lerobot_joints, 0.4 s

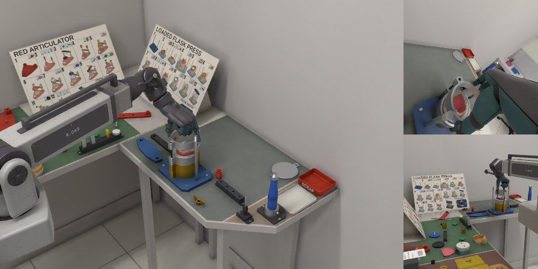R joints -15 91 50 -35 -78 73, 639 57 1001, 0 0 -100, 59 -81 1, 53, tips 15 -2 123, 15 98 120, 7 33 70, -8 28 65, -17 31 57. Torso joints 695. Base. Camera -122 -1188 2029, 45 68 -57, 83 -56 -1
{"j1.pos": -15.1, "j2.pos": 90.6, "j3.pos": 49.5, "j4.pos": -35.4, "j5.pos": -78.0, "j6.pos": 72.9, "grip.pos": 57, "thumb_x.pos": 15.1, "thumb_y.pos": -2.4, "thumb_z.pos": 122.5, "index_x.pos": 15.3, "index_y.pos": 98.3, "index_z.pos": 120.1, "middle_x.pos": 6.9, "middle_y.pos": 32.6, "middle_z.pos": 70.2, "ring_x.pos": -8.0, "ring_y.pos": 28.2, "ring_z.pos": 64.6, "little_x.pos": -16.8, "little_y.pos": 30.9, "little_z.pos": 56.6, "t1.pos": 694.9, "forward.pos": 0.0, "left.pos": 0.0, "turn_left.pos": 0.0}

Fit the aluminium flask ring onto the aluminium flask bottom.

{"j1.pos": -15.1, "j2.pos": 90.2, "j3.pos": 49.6, "j4.pos": -35.4, "j5.pos": -77.7, "j6.pos": 73.1, "grip.pos": 40, "thumb_x.pos": 16.2, "thumb_y.pos": 22.8, "thumb_z.pos": 122.1, "index_x.pos": 16.4, "index_y.pos": 75.5, "index_z.pos": 122.5, "middle_x.pos": 6.9, "middle_y.pos": 32.7, "middle_z.pos": 70.2, "ring_x.pos": -8.2, "ring_y.pos": 28.4, "ring_z.pos": 62.7, "little_x.pos": -16.2, "little_y.pos": 30.2, "little_z.pos": 58.0, "t1.pos": 695.0, "forward.pos": 0.1, "left.pos": 0.0, "turn_left.pos": 0.0}
